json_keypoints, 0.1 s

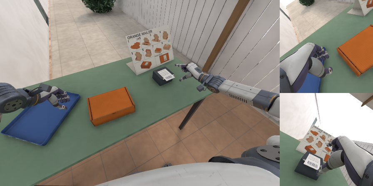R 620 -393 938, 65 37 -66, 64 19 74, 63, tips 15 -7 124, 15 97 126, 6 44 74, -10 41 66, -22 39 60. L 515 264 953, -3 -25 -97, -100 0 3, 31, tips 15 -23 124, 21 -70 125, 4 -70 125, -13 -71 121, -27 -73 109. Base. Head -13 50. Camera 125 -18 1410, 62 -15 -77, -23 -97 0
{"right": {"points": [542.1, -437.6, 1017.6, 593.5, -400.5, 907.7, 646.7, -384.9, 968.9], "thumb": [15.0, -7.3, 124.3], "index": [15.5, 96.9, 126.4], "middle": [6.0, 43.7, 74.2], "ring": [-9.7, 40.5, 66.0], "little": [-21.6, 38.9, 59.6]}, "left": {"points": [518.5, 293.7, 1069.2, 489.1, 264.1, 953.8, 540.5, 264.1, 952.1], "thumb": [14.7, -23.4, 124.3], "index": [20.9, -69.6, 125.2], "middle": [3.9, -70.0, 125.3], "ring": [-12.6, -70.6, 121.4], "little": [-27.2, -72.9, 109.2]}, "base": [0.0, 0.0, 0.000], "head": [-0.232, 0.876]}

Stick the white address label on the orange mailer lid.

{"right": {"points": [543.3, -436.9, 1011.6, 596.9, -399.1, 904.3, 645.7, -384.8, 960.3], "thumb": [15.0, -4.3, 124.3], "index": [15.5, 97.9, 125.4], "middle": [7.0, 43.7, 74.2], "ring": [-9.7, 39.5, 66.0], "little": [-20.6, 38.9, 59.6]}, "left": {"points": [518.5, 293.8, 1069.2, 488.9, 264.1, 953.8, 540.6, 264.1, 952.1], "thumb": [14.8, -23.2, 124.3], "index": [21.1, -70.0, 125.5], "middle": [3.8, -70.2, 125.3], "ring": [-12.6, -70.9, 121.4], "little": [-27.3, -73.0, 109.2]}, "base": [0.1, -0.2, 0.000]}
